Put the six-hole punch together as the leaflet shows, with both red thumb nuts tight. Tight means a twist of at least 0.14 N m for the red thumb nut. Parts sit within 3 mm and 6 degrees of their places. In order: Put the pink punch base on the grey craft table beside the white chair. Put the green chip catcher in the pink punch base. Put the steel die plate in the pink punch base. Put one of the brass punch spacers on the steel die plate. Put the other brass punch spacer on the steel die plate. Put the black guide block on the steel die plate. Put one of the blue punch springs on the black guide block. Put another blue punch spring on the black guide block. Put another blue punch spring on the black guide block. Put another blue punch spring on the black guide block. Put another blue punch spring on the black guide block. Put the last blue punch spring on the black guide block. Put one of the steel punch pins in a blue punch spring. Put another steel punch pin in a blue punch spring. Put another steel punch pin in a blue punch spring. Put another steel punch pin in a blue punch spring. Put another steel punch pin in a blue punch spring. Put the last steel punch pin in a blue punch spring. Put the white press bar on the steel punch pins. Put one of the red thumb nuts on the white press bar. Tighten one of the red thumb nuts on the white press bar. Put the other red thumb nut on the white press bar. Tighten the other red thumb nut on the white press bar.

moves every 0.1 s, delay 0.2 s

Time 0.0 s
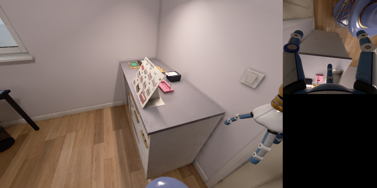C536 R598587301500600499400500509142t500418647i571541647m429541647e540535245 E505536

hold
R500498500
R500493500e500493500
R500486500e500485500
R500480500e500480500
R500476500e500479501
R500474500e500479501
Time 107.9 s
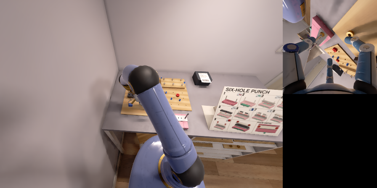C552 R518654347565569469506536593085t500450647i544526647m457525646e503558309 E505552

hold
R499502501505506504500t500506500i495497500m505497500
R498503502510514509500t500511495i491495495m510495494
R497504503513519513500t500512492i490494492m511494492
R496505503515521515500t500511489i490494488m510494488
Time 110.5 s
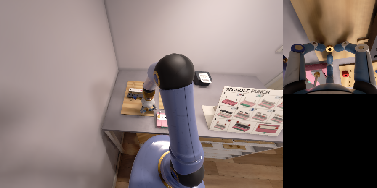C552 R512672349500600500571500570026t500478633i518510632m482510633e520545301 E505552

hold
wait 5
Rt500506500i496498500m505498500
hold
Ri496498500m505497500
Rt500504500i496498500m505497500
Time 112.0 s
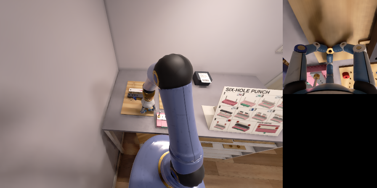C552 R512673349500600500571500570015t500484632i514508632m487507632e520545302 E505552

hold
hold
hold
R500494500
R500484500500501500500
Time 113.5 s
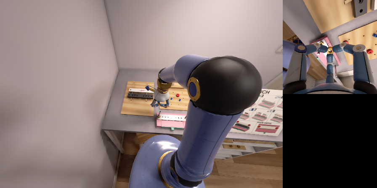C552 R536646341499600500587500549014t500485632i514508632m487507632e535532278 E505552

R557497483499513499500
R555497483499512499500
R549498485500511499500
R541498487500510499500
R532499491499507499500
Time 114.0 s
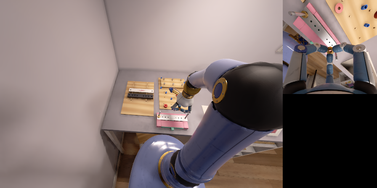C552 R565645332499600501596501527014t500485632i514508632m487507632e542531273 E505552

R523499494499505499500
R514499496
R506499498500501499500t500502499i494496496
hold
hold
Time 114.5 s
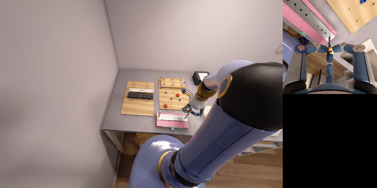C552 R576644328500600500598500519014t500485632i514508632m487507632e544531273 E505552

hold
R499502500
R499504500500501500500
R500505499
R500505499
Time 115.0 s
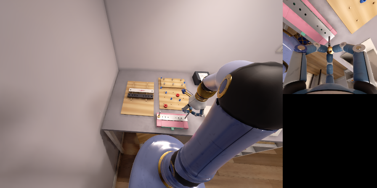C552 R575645328500600500598500518014t500484632i514508632m487507632e544531274 E505552

R500504500
R499504500
R499505500
R500505500
R501504499
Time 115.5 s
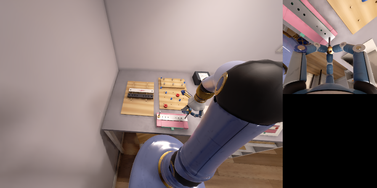C552 R575648328500600500598500518014t500484632i514508632m487507632e543531276 E505552

R501504499
R500504500
R500504500
R500502500
hold
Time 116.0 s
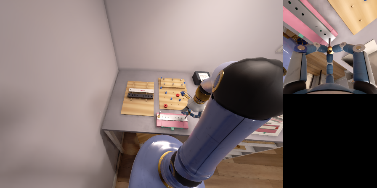C552 R575650328500600500598500518014t500484632i514507632m487507632e543532278 E505552

hold
R500505500
R500512500500501499500
R501518500
R501522500500500500500e497507522
R501525499
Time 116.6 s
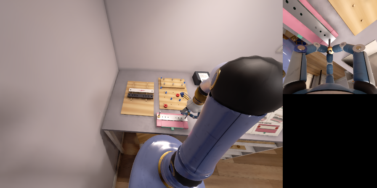C552 R575653328501600500599499517014t500484632i514507632m487507632e543533282 E505552

R501525499
R501520499
R501515499m505500497
hold
R500502500
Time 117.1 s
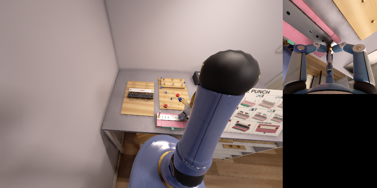C552 R576665328500600500598500517014t500484632i514507632m488506632e544537293 E505552

hold
hold
Rt500502499i496498497m503500499
Rt500501500i499499499m501500500
Rt500499500i501500500m499500500
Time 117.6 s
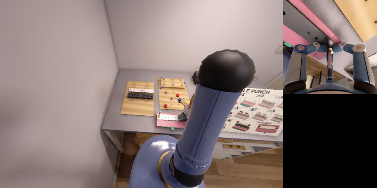C552 R575667328500600500598500517014t500484632i514507632m488507632e544537294 E505552

Ri501501500m499501500
Rt500498500i501501500m498501500
Rt500497500i502501500m498502500
Rt500497500i502501500m497502500
Ri502501500m497502500
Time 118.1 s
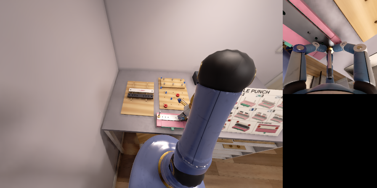C552 R575667328500600500598500517018t500482633i516508632m486508632e544537293 E505552

Ri501502500
Rm498501501
R500498500
R500486500
R500472500
R500464499
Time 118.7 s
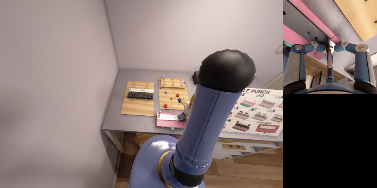C552 R575666328500600500598500517025t500479633i518510632m482510633e543536291 E505552

R500463500
R500469501
R500478500
R500489501
R500496501
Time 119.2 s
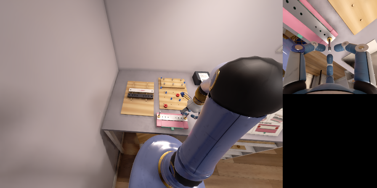C552 R576648328501600501598499517025t500479633i518510632m482510633e543531276 E505552

hold
hold
Rt500498502i502502503m497502502
Rt500485510i513508511m486508510
Rt500466516i532519517m468519516
Rt500449511i545526511m455526511
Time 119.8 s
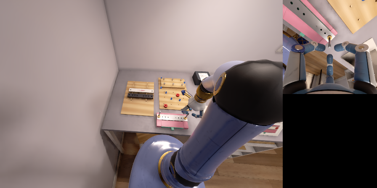C552 R576647328500600500598500517035t500474637i522513637m478513637e543531275 E505552

Ri539522503m462522503
Rt500474497i523513497
Rt500489498
hold
hold
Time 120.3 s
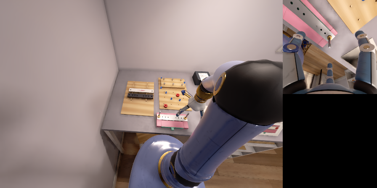C552 R576647328500600500598500517142t500420647i570541647m430540647e543531275 E505552

R498490501500498500500t500510500i495497500m504498500
R495481503500495500500t500513500i490494500m509495500
R485481510500489500500t500511499i490494499m509495499
R473487518500483500500t500507499i491495499m508495499
R461498526500479500500t500505500i491495500m508495500
